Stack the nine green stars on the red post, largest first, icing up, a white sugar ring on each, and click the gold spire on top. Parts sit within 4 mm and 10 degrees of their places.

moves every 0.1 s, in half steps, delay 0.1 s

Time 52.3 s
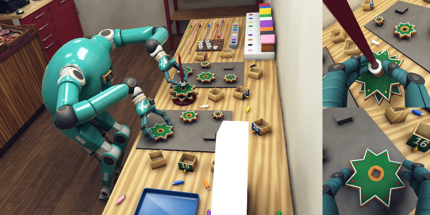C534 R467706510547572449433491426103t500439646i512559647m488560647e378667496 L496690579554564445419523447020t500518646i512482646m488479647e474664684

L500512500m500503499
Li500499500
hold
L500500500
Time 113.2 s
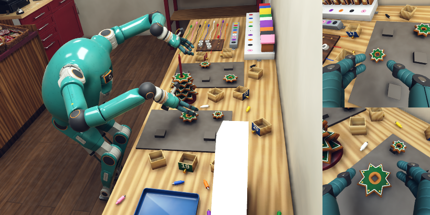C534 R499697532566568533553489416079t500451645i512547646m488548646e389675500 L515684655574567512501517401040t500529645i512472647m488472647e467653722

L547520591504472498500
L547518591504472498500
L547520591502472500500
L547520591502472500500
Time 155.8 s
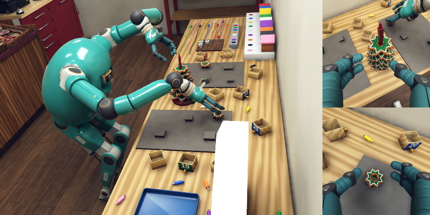C534 R531697529573568503519484403055t500463645i512536646m488536647e417675515 L485659594554576464435511425049t500534646i512467647m488467647e469639684

L537524591500490496500t500494499i500505499m500506499
L539524595500490496500t500487497i500510498m500510498
L539524595500488496500t500497499i500502500m500501500
L539526593500488496500t500503501
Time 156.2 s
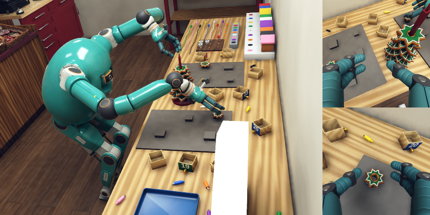C534 R531697529573568503519484403055t500463645i512536646m488536647e417675515 L492664614559574468441512420036t500526645i512473646m488473646e470643703

L539526593502490496500i500497501
L539524593502490498500
L541524595500488498500e464510581
L539526595500488496500e458508579
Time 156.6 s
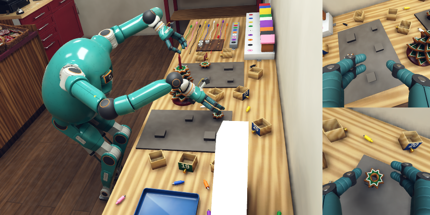C534 R531697529573568503519484403055t500463645i512536646m488536647e417675515 L501670635563573473448514416039t500528646i512473646m488472646e465648722

L539526593502488496500e456508575
L539524593502488496500
L539524593502488496500
L539524593502490496500
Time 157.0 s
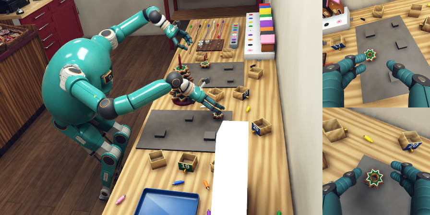C534 R531697529573568503519484403055t500463645i512536646m488536647e417675515 L510675656567571479456516411039t500529646i512473646m488472646e456650739

L539524595500490496500
L539526595500488496500
L539526595502488496500
L539524593502488496500
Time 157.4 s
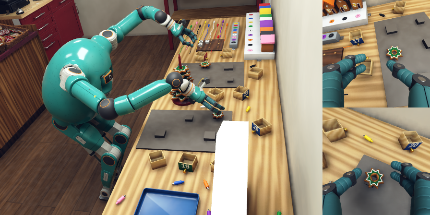C534 R531697529573568503519484403055t500463645i512536646m488536647e417675515 L519681677571569485464517408039t500529646i512473646m488472646e444650751

L539524593502488496500
L539526593502490498500
L539526593502490498500
L539526595502488496500
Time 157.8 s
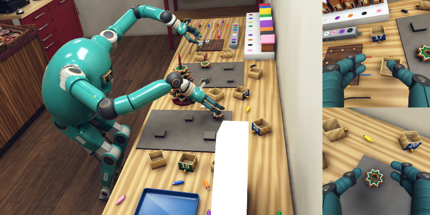C534 R531697529573568503519484403055t500463645i512536646m488536647e417675515 L528686698574567492473519406039t500529646i512473646m488472646e435649758

L539524593502488496500
L539524591502490496500
L537526589502492496500
L535526583500492498500
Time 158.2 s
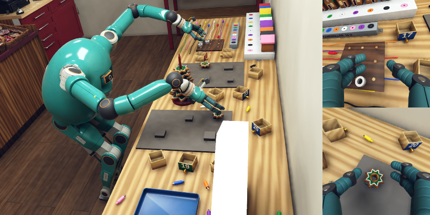C534 R531697529573568503519484403055t500463645i512536646m488536647e417675515 L537692718576565499481521404039t500529646i512473646m488472646e431648760

L530526575500494498500
L526524561
L520522549
L515516534
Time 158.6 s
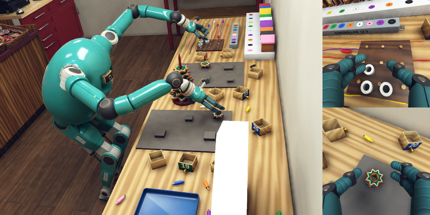C534 R531697529573568503519484403055t500463645i512536646m488536647e417675515 L544697735577564503485522404039t500529646i512472646m488472646e430649761

L509510522
hold
hold
hold
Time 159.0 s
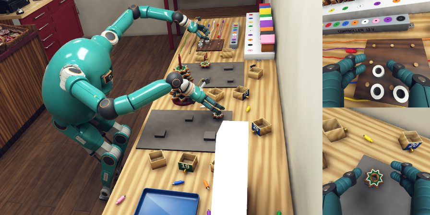C534 R531697529573568503519484403055t500463645i512536646m488536647e417675515 L546700741577564503485522404039t500529646i512472646m488472646e431650761

L500504500
L500510500
L498520500
L498526500
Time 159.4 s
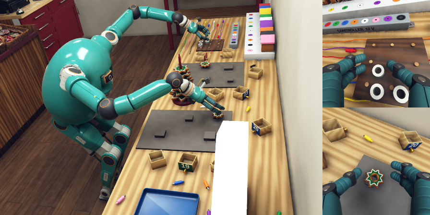C534 R531697529573568503519484403055t500463645i512536646m488536647e417675515 L546701741577564503485522404039t500529646i512472646m488472646e431651761

L498526500
L500524500e504500498
L500518500e504498498
L502510500
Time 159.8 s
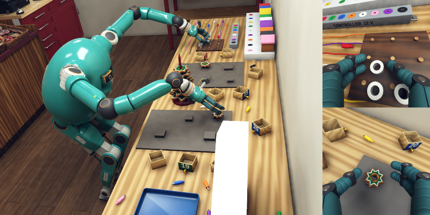C534 R531697529573568503519483403055t500463645i512536646m488536647e417675515 L545707741577564503485522404039t500529646i512472646m488472646e431651760

L500506500
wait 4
L500502500
L500504500t500501500
hold
hold
Lt500495500i500504500m500504500
hold
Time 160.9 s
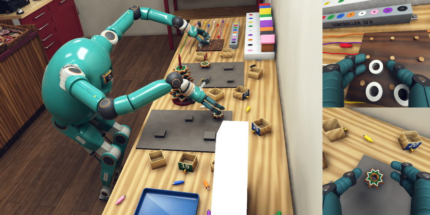C534 R531697529573568503519484403055t500463645i512536646m488536647e417675515 L545708741577564503485522403039t500528645i512472646m488472646e432651760

Li500504500m500504500
Lt500495500i500504500m500504500
Lt500496500i500504500m500504500
Li500504500m500504500
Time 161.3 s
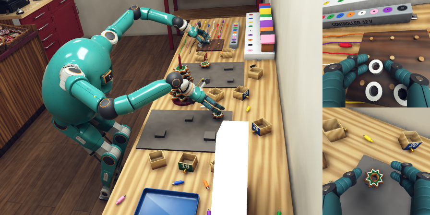C534 R531697529573568503519484403055t500463645i512536646m488536647e417675515 L545708741577564502485522403029t500523645i512477646m488477646e432651760

Li500501500m500501500
Lt500493498i500505499m500505499
Lt500488496i500508498m500508498
Lt500493498i500504499m500505499
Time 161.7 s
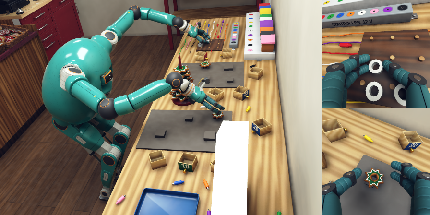C534 R531697529573568503519484403055t500463645i512536646m488536647e417675515 L545708741577564503485522404022t500519645i512480646m488480646e432651760

L500496500t500496499i500502500m500506499
L500492500t500499500i500499501m500504499
L500484500t500499500i500498501
L500474498t500500501m500503499
